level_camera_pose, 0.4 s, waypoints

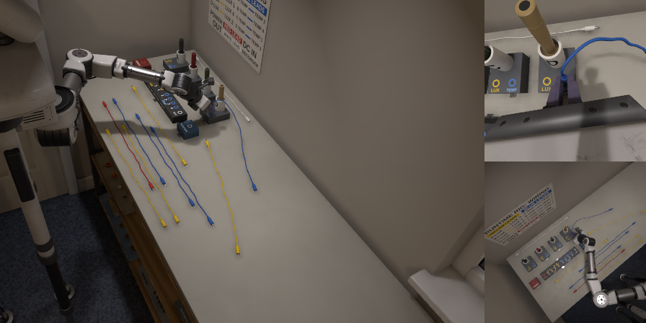R -11 1131 1472, 50 77 40, 63 -1 -77, 10. Base. Camera 2047, 7 69 72, 99 -10 0
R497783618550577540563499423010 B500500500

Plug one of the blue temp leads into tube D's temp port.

R497785618550577540563499423000
